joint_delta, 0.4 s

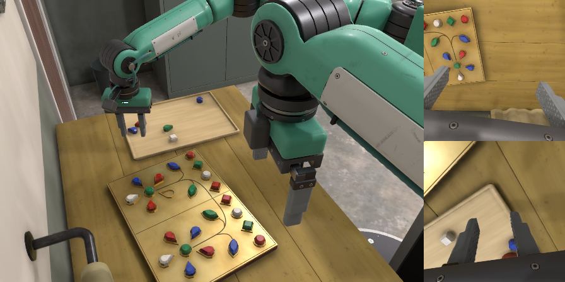R joints 98 38 -110 68 -78 78 -49, 729 -326 877, 0 1 -100, 97 -23 0, 39. L joints 113 34 -89 101 -68 100 -111, 536 128 1115, 0 0 -100, 0 100 0, 110. Torso joints 558. Camera 692 427 1465, -17 -74 -65, -97 22 0

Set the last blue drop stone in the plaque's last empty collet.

R470537501433494490464500
